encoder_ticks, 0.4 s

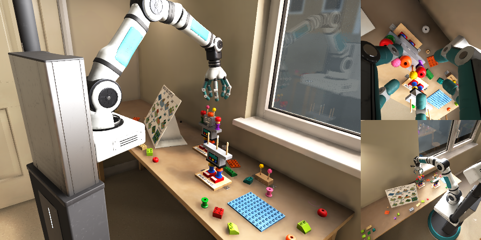R joints 5 30 85 -8 61 111, 665 -83 306, 5 -13 -99, -38 -92 10, 80, tips 0 -55 147, 42 -14 147, 27 37 147, -26 36 147, -43 -14 147. Torso joints 686. Base. Camera -355 -721 619, 71 61 -35, 66 -75 1
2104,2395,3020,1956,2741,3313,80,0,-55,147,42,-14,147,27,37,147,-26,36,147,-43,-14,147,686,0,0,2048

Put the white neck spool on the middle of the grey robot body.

2038,2492,2935,1932,2732,3138,46,0,-37,147,24,-7,147,15,21,147,-15,20,147,-24,-8,147,686,0,0,2048
